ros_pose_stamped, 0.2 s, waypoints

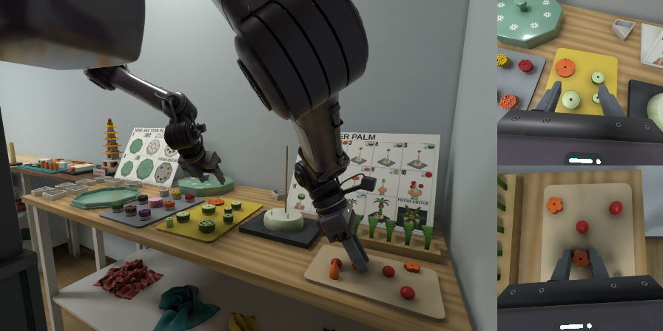R 304 -490 803, -3 -50 -86, -100 5 0, 29. L 457 -47 905, 71 1 -71, 1 -100 0, 61. Base. Camera -249 -471 1095, 91 38 -18, 39 -92 0
right_pose: {position: {x: 0.3036, y: -0.4895, z: 0.8034}, orientation: {x: 0.666, y: -0.699, z: 0.179, w: 0.189}}
right_gripper: {position: 0.0288}
left_pose: {position: {x: 0.4571, y: -0.0468, z: 0.9052}, orientation: {x: -0.924, y: -0.004, z: -0.383, w: 0.002}}
left_gripper: {position: 0.0606}
base: {forward: 0.0000, left: 0.0000, turn_left: 0.000}

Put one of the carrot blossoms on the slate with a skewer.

right_pose: {position: {x: 0.3043, y: -0.4882, z: 0.8143}, orientation: {x: 0.669, y: -0.696, z: 0.179, w: 0.188}}
right_gripper: {position: 0.0253}
base: {forward: 0.0001, left: 0.0000, turn_left: 0.000}
